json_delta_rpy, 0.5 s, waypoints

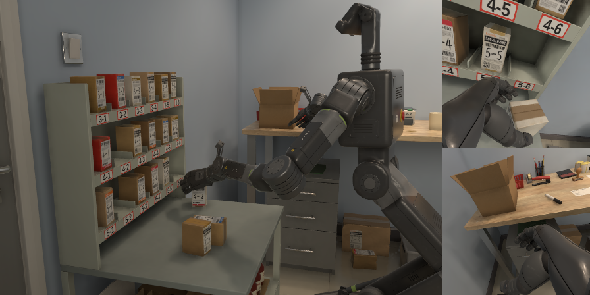R 449 -420 961, 77 0 -64, 0 -100 0, 75, tips 15 2 124, 21 92 125, 4 92 125, -13 92 122, -27 90 109. L 583 227 794, 40 -69 -60, -86 -50 0, 75, tips 15 -1 125, 21 -91 125, 4 -91 125, -13 -92 121, -28 -93 108. Base. Camera -278 1477 1237, 51 -84 -19, -86 -52 -1

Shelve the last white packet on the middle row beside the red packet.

{"right": {"position": {"x": -0.1, "y": -0.1, "z": 0.1}, "rotation": {"roll": 0.0, "pitch": -0.1, "yaw": 0.0}, "grip": 0.79, "thumb": {"thumb_x": 0.0, "thumb_y": 0.1, "thumb_z": 0.0}, "index": {"index_x": -0.1, "index_y": 0.3, "index_z": -0.1}, "middle": {"middle_x": 0.1, "middle_y": 0.4, "middle_z": -0.1}, "ring": {"ring_x": 0.0, "ring_y": 0.2, "ring_z": 0.0}, "little": {"little_x": -0.8, "little_y": 3.4, "little_z": -1.4}}, "left": {"position": {"x": 8.4, "y": -15.5, "z": -33.9}, "rotation": {"roll": 0.1, "pitch": -0.1, "yaw": 0.1}, "thumb": {"thumb_x": 0.1, "thumb_y": 0.3, "thumb_z": -0.1}, "index": {"index_x": 0.0, "index_y": -0.2, "index_z": 0.0}, "middle": {"middle_x": 0.0, "middle_y": -0.2, "middle_z": 0.0}, "ring": {"ring_x": 0.0, "ring_y": -0.2, "ring_z": 0.0}, "little": {"little_x": 0.0, "little_y": -0.2, "little_z": 0.4}}}
